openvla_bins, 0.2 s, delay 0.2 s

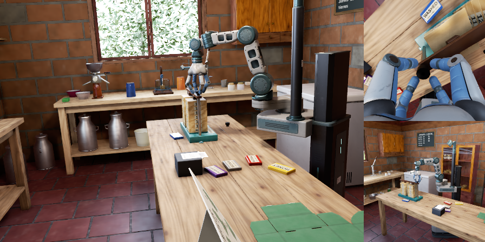R 95 -175 1905, 5 97 22, 95 -11 29, 42, tips 0 -32 157, 30 0 157, 0 29 156, -30 0 157. Base. Camera 567, -5 -97 -22

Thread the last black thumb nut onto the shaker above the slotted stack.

138 119 148 127 108 124 84 128 128 128 128 128 128 128 128 128 128 128 128 128 128 128
